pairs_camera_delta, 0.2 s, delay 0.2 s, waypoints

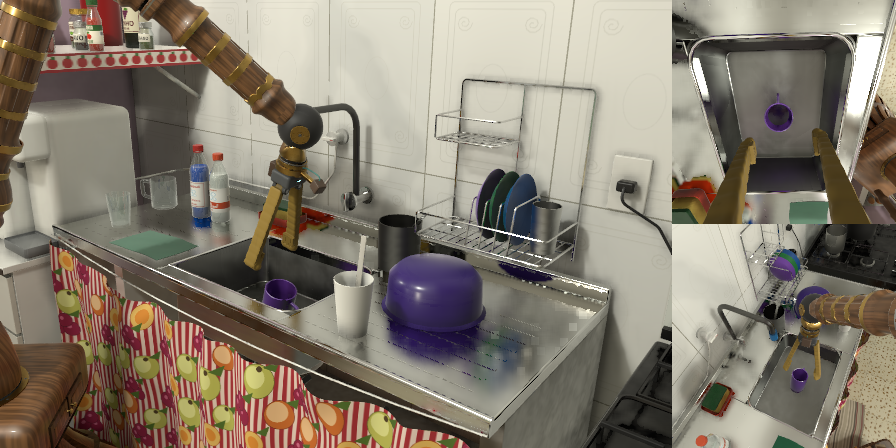R -149 65 1441, -23 84 49, -56 30 -77, 112. Camera 719, 1 -95 -32

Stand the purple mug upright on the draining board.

position x=+19 y=+36 z=+4 rotation rx=+0.0 ry=+2.2 rz=+1.3
